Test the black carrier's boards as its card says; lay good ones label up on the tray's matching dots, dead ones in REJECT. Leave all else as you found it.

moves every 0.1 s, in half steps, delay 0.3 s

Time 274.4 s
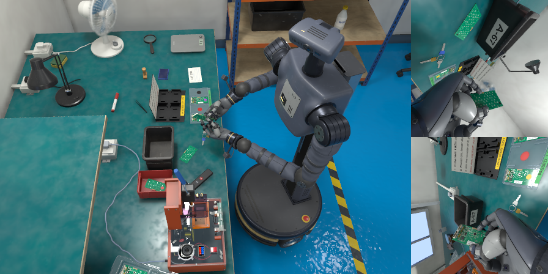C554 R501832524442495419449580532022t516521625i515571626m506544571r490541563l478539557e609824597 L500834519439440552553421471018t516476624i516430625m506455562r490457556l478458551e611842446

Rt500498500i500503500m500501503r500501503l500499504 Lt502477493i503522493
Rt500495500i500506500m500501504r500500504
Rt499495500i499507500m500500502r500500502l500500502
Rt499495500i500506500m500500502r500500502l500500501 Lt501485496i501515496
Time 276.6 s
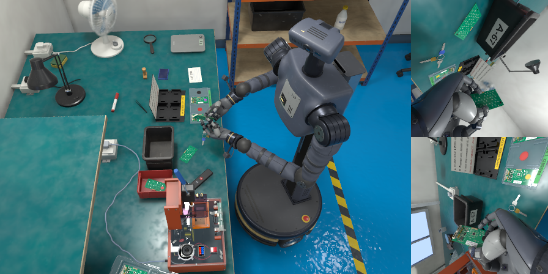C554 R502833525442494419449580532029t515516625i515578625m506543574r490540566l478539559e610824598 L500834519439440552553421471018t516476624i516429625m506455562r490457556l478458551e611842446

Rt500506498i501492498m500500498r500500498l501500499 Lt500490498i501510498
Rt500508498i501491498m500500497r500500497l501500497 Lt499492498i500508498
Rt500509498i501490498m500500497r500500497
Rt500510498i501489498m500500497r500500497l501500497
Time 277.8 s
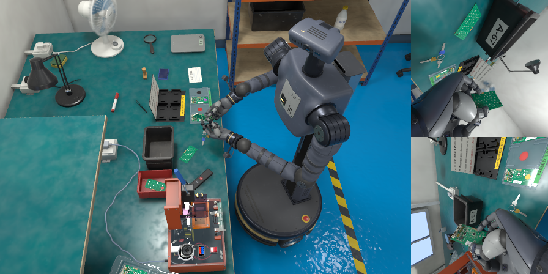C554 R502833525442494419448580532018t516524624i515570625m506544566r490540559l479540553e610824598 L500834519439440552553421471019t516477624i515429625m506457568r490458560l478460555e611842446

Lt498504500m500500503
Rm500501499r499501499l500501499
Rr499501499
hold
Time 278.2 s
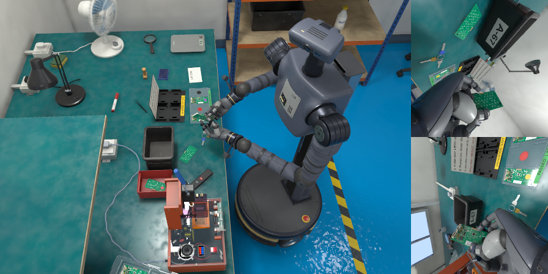C554 R502833525442494419449580531018t516524625i516570625m506544563r490541557l478541551e610824598 L500834519439440552553421470028t515484624i515424625m506457574r490460566l479461559e610842446

Lt500499500
Lt500498500
L500500498
L499504485t500498500
R500498502 L498510469t500498500
R501494515 L500514447495500503500
R502494531500502498500 L505514432488502508500
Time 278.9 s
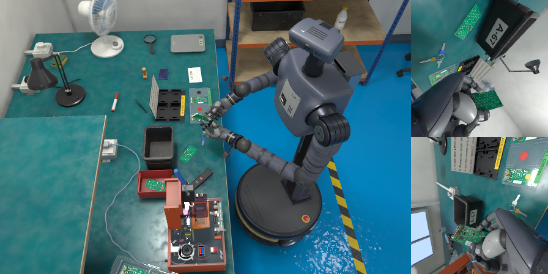C554 R502833525442495419449580532018t516524625i516570625m506545563r490542556l478542551e610824598 L500834519439440552553421470028t515483625i515424626m506457574r490460566l479461559e610842445

R504500554509504496500e506464544 L514510429479506514500
R501508571519506496500e505454550 L519506434472506519500
R497522581528508493500e504458544 L522502437467508522500
R494534584534510490500t500510497r500501500e502470531 L523500441467508522500
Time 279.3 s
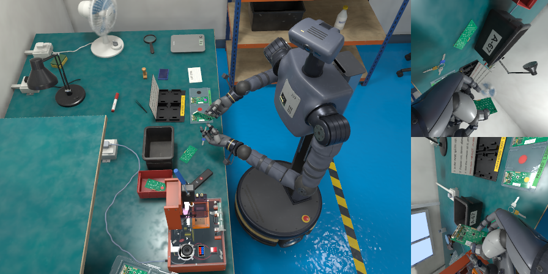C554 R502832529441496419450580533018t516524625i516570625m506545563r490542556l478542551e611820603 L501837508442441556556421475026t515482625i515424626m506457574r490460566l479461559e608839428

R492538582537510489500t500512497i501488497e506486511 L524502439467508522500
R491536580537510487500t500514496i501485496e509498498 L525500442469508523500
R493536580537512487500t501517495i502483495e502498498 L524500439467508522500
R493538578537512489500t501520494i503480494e495496507 L523500441467508522500
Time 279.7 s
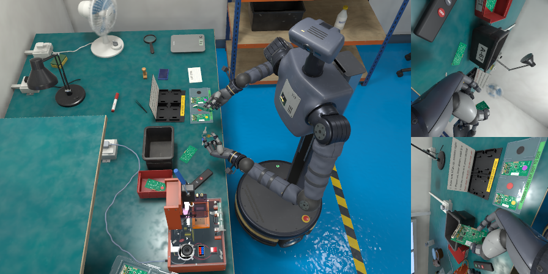C554 R502837545437513423456575549018t516524625i516570625m506545563r490542556l478542551e611813610 L506837496453447571565425488026t515482625i515424626m506457574r490460566l479461559e607833413

R491540580537510489500t501517495i503482495 L523500441469508523500
R491538580537510489500t501520494i502480494 L525498444469508523500
R491538578537512489500t501517495i502483495 L525498444467508522500
R492538576539512489500t501514496i502485496e480502506 L525498442467508522500
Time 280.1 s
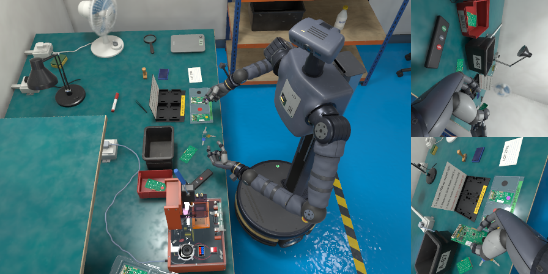C554 R500847564434541437468560573018t516524624i516570625m506545563r490543556l478542551e611812612 L512838483466461586578437502026t515482625i515424626m506457574r490460566l479461559e607820393

R491538578539510489500t501517495i503483495 L523498441469508523500
R491540578537510489500t501515496i502485496 L523498443469508523500
R489540577537510489500t501517496i502483495e475510501 L525498446467508522500
R490538575537512489500t501520495i502480494e471510503 L527498444467508522500
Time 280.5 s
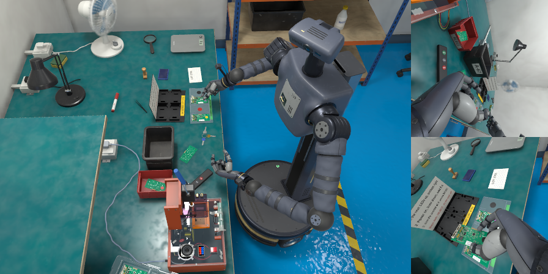C554 R498856582434562457478539589018t516524624i516570625m506545563r490543556l478542551e607812613 L518838470477478595587452510026t515482625i515424626m506457574r490460566l479461559e610808382

R492538574535512488500t501522494i502478493e471512501 L525498444469508523500
R491536568532510490500t502525492i503476492e474514499 L525498444469508523500
R492528551526506493500t501522494i503479494 L525498446467508522500
R496518532517504495500t502524493i504477493 L527498446468508520500
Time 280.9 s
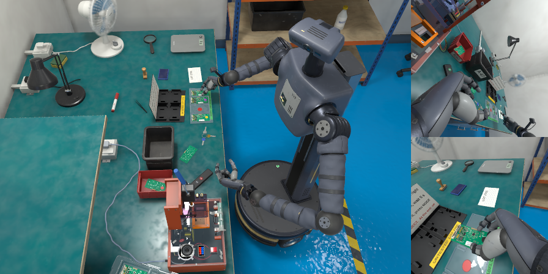C554 R496865599438576480488515598018t516524624i515570625m506545563r490543556l478542551e602814614 L523839459484498599594471514026t515482625i515424626m506457574r490460566l479461559e614798375

R499508516509504498500t501516496i502484496r500501499 L527498444468506520500
R501502504502502498500t500511497i501490497 L523498441467506522500
L520498441468508520500
L514498438468506518500
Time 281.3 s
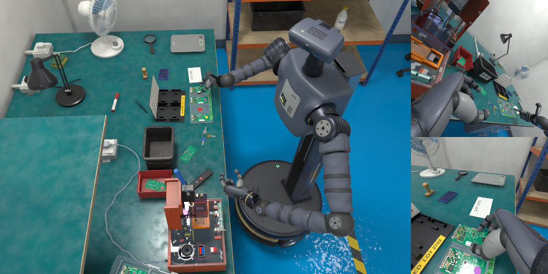C554 R495871610441581496492499600018t516524624i516570625m506545563r490543556l478542551e599816613 L529840447488520597598489514026t515482625i515424626m506457574r490460566l479461559e620788371

L507498432466506518500
L500500427464504518500
L489502418463502513500
R500500500 L477502410463500511500
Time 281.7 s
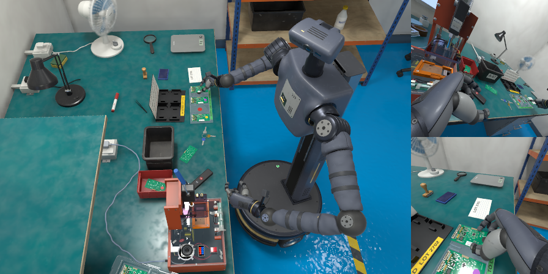C554 R495871610442581496493499600019t515524624i515570625m506545563r490544555l478542550e599816613 L533840433488541590599507510026t515482625i515424626m506457574r490460566l479461559e626780369

L463502405464496507500
L453504405467494504500
L449504405467492502500
L447504406467492502500
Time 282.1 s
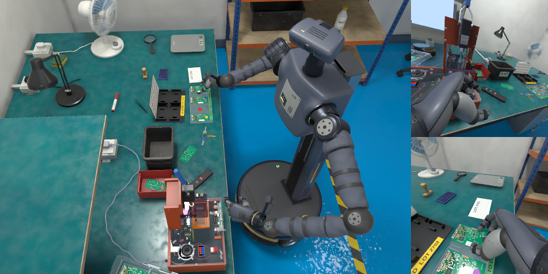C554 R495871610442581496493499600019t515524624i515570625m506545563r490544555l478542550e599816613 L529841415484563576598519505026t515482625i515424626m506457574r490460566l479461559e626775368

L447504406467492504500
L449506407467492504500
L450506409467492502500
L453504418469494502500
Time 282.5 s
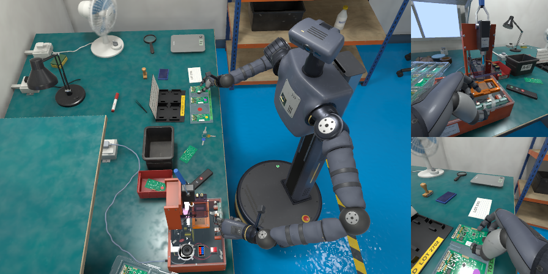C554 R495871610442581496493499600019t515524624i515570625m506545563r490544555l478542550e599816613 L518843394479579558597522505026t515482625i515424626m506457574r490460566l479461559e620775367

L465504438477494502500
L479502459485496501500
L490500480492498500500
L497500493
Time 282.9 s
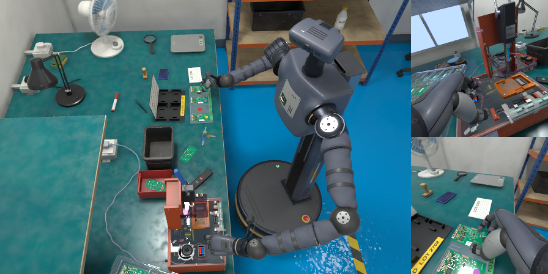C554 R495871610442581496493499600019t515524624i515570625m506545563r490544555l478542550e599816613 L508844374475589538597525504026t515482625i515424626m506457574r490460566l479461559e613775367

hold
hold
R500510500
R498518500500500498500
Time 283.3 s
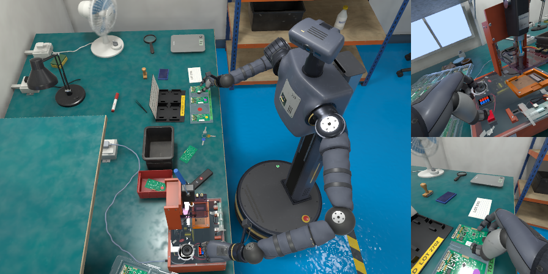C554 R495871610442581496493499600019t515524624i515570625m506545563r490544555l478542550e599816613 L506845370475591533597526504026t515482625i515424626m506457574r490460566l479461559e611775368

R498520500
R498518500
R500516500
R500514500e496500499
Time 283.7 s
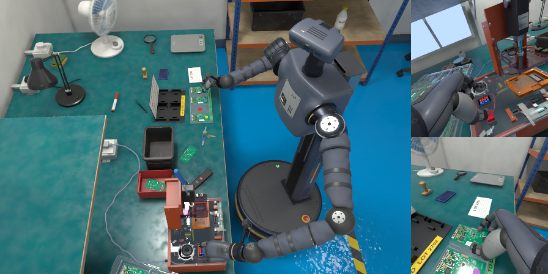C554 R495873610442582496493499600019t515524624i515570625m506545563r490544555l478542550e598817612 L506845370474591533597526504026t515482625i515424626m506457574r490460566l479461559e612775368

hold
R500502500
hold
hold
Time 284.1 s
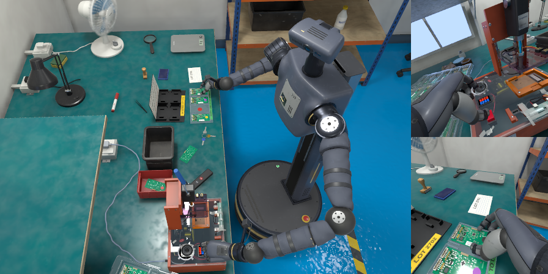C554 R495877610442582497493499600019t515524624i515570625m506545563r490544555l478542550e598817612 L506845370474591533597526504026t515482625i515424626m506457574r490460566l479461559e612775368

Rt501509498i501490498m500500501r500499501l500500501
Rt500504499i500496499m500499505r500499502
Rt500497500i500502500m500499509r500496506l501498504
Rt500495500i500504500m500501507r500498509l501498505
Ri500505500m500500506
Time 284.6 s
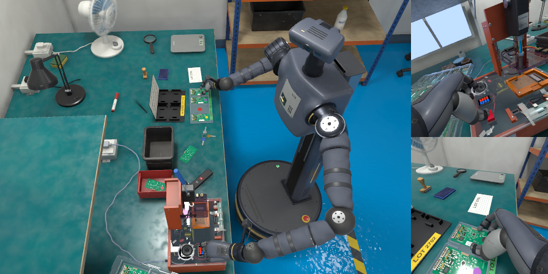C554 R495877610442582496493499600018t515524624i515570625m506544564r490543557l478542551e598817612 L506845370474591533597526504026t515482625i515424626m506457574r490460566l479461559e611775368

Ri500503500m500500502r500500504
R500496500m500499503r500500502l500500502
R500488500
R500476500l500500502
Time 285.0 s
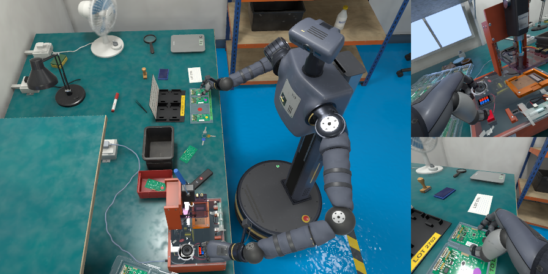C554 R495877610442582497493499600025t515520624i515575625m506544573r490540565l479540556e598817612 L506845370474591533597526504026t515482625i515424626m506457574r490460566l479461559e611775368

R500462500l500500502
R500460502
R500468502e499488514
R500482500l501499501e498490510
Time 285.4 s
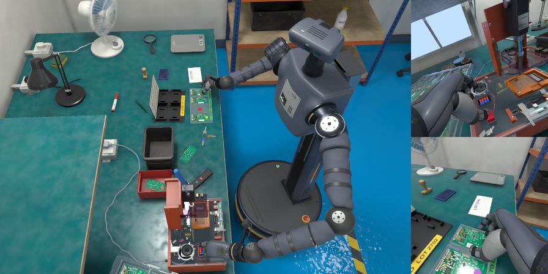C554 R495872610442582496493499600025t515519624i515575625m506543574r490540566l478540558e598816613 L506845370474591533597526504026t515482625i515424626m506457574r490460566l479461559e611775368

hold
hold
hold
hold
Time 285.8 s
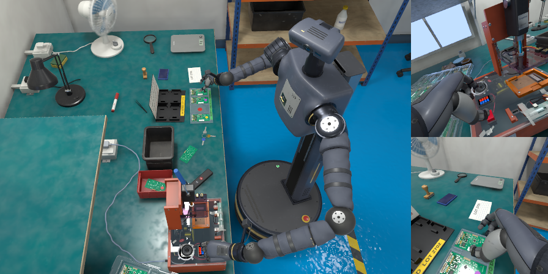C554 R495867610442582496493499600025t515519624i515575625m506543574r490540566l479539560e598814615 L506844370474591533597526504026t515482625i515424626m506457574r490460566l479461559e611775368

R507492497 L498512500
R515482495 L496524501
R524472490 L498530502
R529464485 L502528498
R531460486e525482507 L504524499
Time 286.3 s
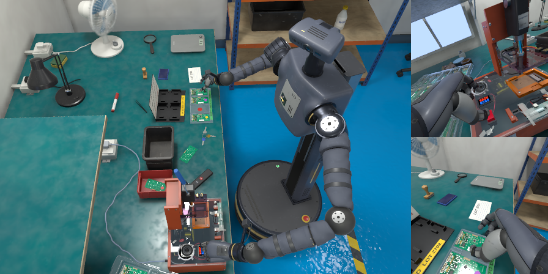C554 R495866610442582497493499600025t515519624i515575625m506543574r490540566l479539560e599813615 L505846370474591533597526504026t515482625i515424626m506457574r490460566l479461559e610776368

R531462486e523482508 L504520501
R524470490e519486506 L504518501
R516480491e514492503 L504520501t499504500
R505488493 L504520501t498506501
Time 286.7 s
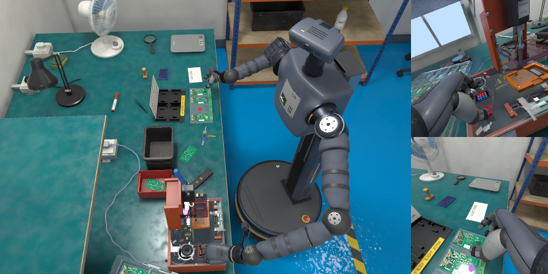C554 R502858607442582496493499600025t515519624i515575625m506543574r490540566l479539560e605810616 L506851370474591533597526504024t516480624i515424626m506457574r490460566l479461559e610779369

Lt497509501
L502516502t496511502
Lt496514502
Lt495515502
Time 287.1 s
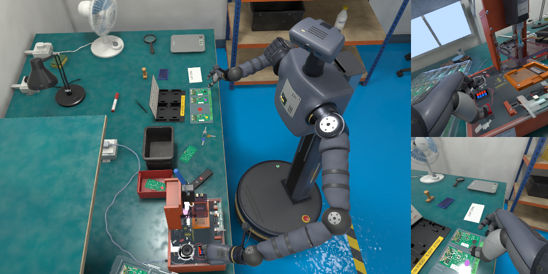C554 R505855606442582496493499600025t515519624i515575625m506543574r490540566l479539560e607809616 L506852370474591533596526505019t518474623i515424626m506457574r490460566l479461559e610780369

Lt495516501
Lt494517501
Lt494518501
Lt494517501
Lt494516500
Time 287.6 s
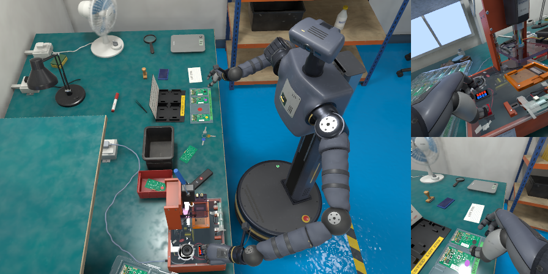C554 R505855606442582496493499600025t515519624i515575625m506543574r490540566l479539560e607809616 L506852370474591533596526505021t517476624i515424626m506457574r490460566l479461559e610780369

R499500496 Lt494516500
hold
L504512499t494513500
R498498498 L502500500
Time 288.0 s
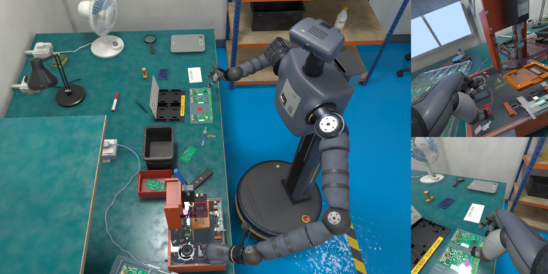C554 R505855606442582496493499600025t515519624i515575625m506543574r490540566l479539560e606809616 L506852370474591533597526505027t516483624i515424626m506457574r490460566l479461559e610780369

L500476500t499501500
L507452503t502493500
L531446510504502499500t504489500
L564454518507502493500
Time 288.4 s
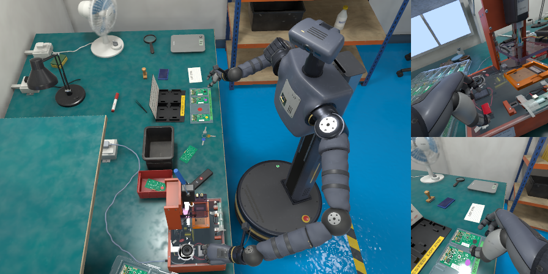C554 R505855605442582497493499600025t515519624i515575625m506543574r490540566l479539560e606809616 L506851370475591533597525504038t511494625i515424626m506457574r490460566l479461559e611778368

R500500500 L585466523510502492500t502495500
L587470523510502492500
L573476520509502494500
L550484514507502495500
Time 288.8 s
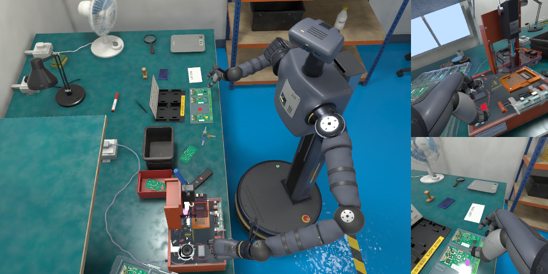C554 R505855605442582497493499600025t515519624i515575625m506543574r490540566l479539560e606809616 L518841374478590537598522504028t514483625i515424626m506457574r490460566l479461559e622770367

L527492507
hold
hold
hold
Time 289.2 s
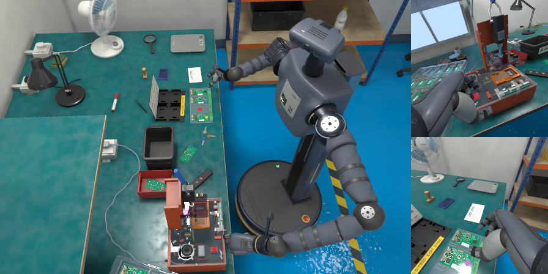C554 R505855605442582496493499600025t515519624i515575625m506543574r490540566l479539560e606809616 L529837377481589541598518505027t515483625i515424626m506457574r490460566l479461559e632765368

L500500502
hold
L500500500500500498500
hold
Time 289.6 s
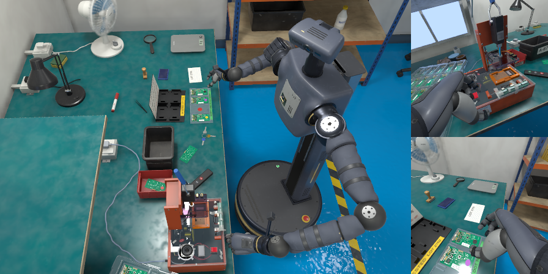C554 R505855605442582497493499600025t515519624i515575625m506543574r490540566l479539560e606809616 L530837377482589541598518504027t515483625i515424626m506457574r490460566l479461559e632765368

L500500500
hold
hold
hold
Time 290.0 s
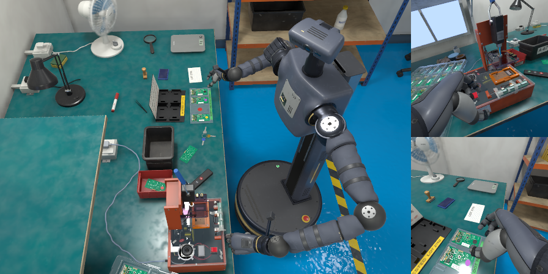C554 R505855605442582497493499600025t515519624i515575625m506543574r490540566l479539560e606809616 L530837377483589542598517504027t515482625i515424626m506457574r490460566l479461559e632765368

hold
hold
hold
hold
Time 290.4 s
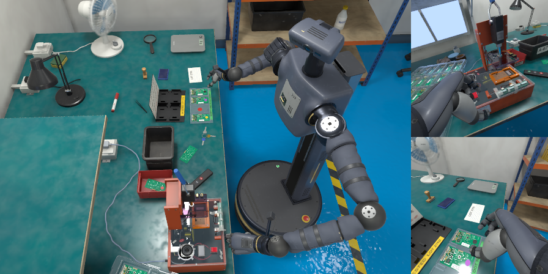C554 R505855605442582497493499600025t515519624i515575625m506543574r490540566l479539560e606809616 L530837377482589542598517504027t515482625i515424626m506457574r490460566l479461559e632765368

hold
hold
hold
hold
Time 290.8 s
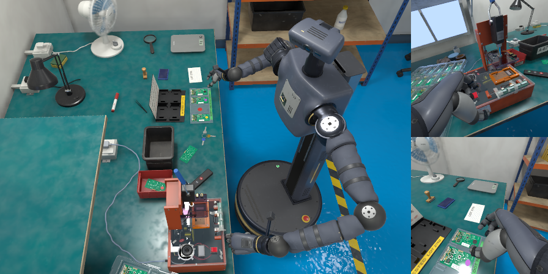C554 R505855605442582497493499600025t515519624i515575625m506543574r490540566l479539560e606809616 L530837377482589542598517504027t515482625i515424626m506457574r490460566l479461559e632765368

done
